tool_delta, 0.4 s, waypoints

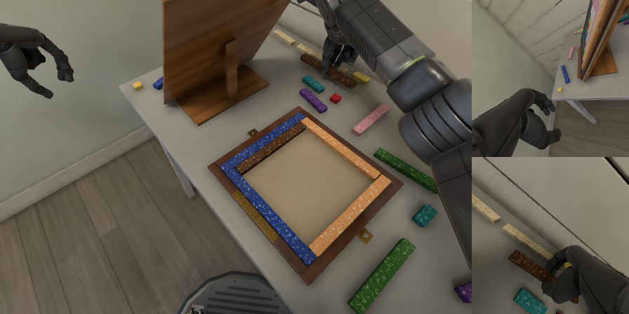R 254 400 553, -6 100 -5, 77 7 64, 18, tips 15 31 124, 23 64 125, 7 64 125, -10 40 63, -21 39 57. L -360 286 359, 0 100 1, -28 1 -96, 34, tips 15 -22 125, 24 -72 126, 6 -72 126, -10 -40 66, -21 -38 59. Base. Head 6 47. Camera 1239, -1 84 54, 100 2 0

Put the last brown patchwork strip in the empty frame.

R429455470515505500485t500509498i499494499m500494498r500500496l500500497 L501500500t500500500i500500500r500500500l501500499 B500500500
